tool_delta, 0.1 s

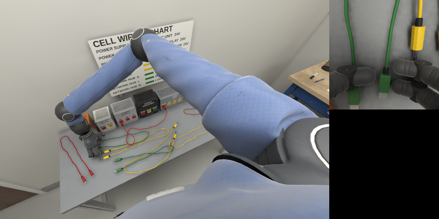R -406 827 349, 0 100 -1, 17 -1 -99, 21, tips 0 -23 158, 15 21 159, -15 21 160. Base. Head -26 52. Camera 828, 0 79 62, 100 0 0

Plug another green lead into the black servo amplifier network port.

R500501504500500500501t500499501i500501501m500500500 B500500500 E500500
